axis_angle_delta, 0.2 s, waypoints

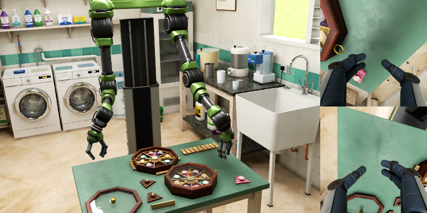R 431 -315 922, 0 1 -100, -49 87 1, 34, tips 0 -26 145, 12 25 146, -12 25 146. L 576 370 913, 0 -1 -100, -66 75 -1, 36, tips 0 27 146, 12 -26 147, -12 -26 146. Base. Camera 2063 -218 1747, -93 15 -33, 17 98 -4

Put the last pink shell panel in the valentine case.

right position: -0.2 -1.0 0.0; rotation: -0.31 0.05 0.95 1.4; gripper: 3.4; thumb: 0.0 0.0 0.0; index: 0.0 0.0 0.0; middle: 0.0 0.0 0.0
left position: 3.1 0.8 -0.2; rotation: 0.02 -0.01 -1.00 30.5; gripper: 3.6; thumb: 0.0 -0.1 0.0; index: 0.0 0.0 0.0; middle: 0.0 -0.1 0.0
base: 0.0 0.0 0.0
